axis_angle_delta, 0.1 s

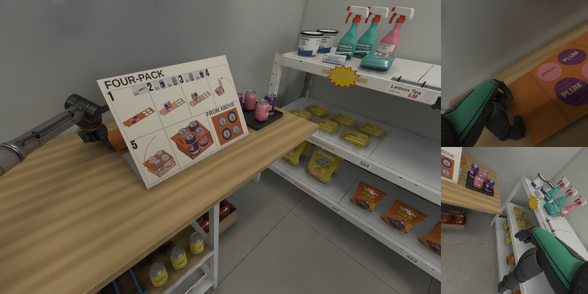R 479 -616 1075, 0 0 -100, 100 0 0, 96, tips 15 -12 123, 21 106 124, 4 106 125, -13 107 122, -28 104 102. L 754 316 853, 6 -8 -99, -76 -64 0, 23, tips 16 -20 107, 17 -72 108, 6 -45 65, -10 -41 58, -21 -40 53. Base. Camera 159 -12 1281, 78 -11 -62, -12 -99 2

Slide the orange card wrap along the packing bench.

right position: 0.0 0.0 0.0
left position: -0.4 0.6 0.0; gripper: 2.0; thumb: 0.0 -0.2 -0.1; index: 0.0 0.4 -0.1; middle: 0.0 0.1 0.1; ring: 0.0 0.0 0.0; little: 0.0 -0.1 0.1
base: 0.0 0.0 0.0
